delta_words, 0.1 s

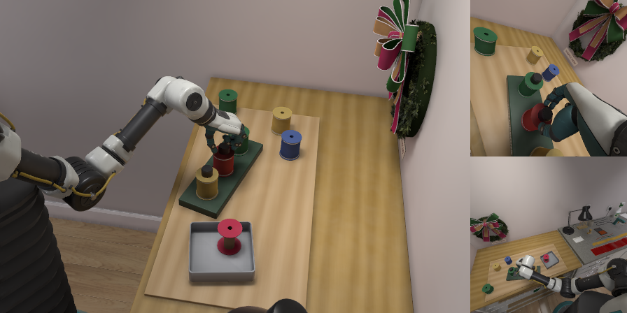R 2 946 1074, 0 100 0, 91 0 41, 36, tips 15 22 124, 24 72 125, 6 72 125, -10 40 66, -21 40 58. Base. Camera 1945, 2 67 74, 100 -3 0

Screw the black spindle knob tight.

R down 1 ccw 29 open 1t500500500i500500500m500500500r500500500l500500500 B500500500
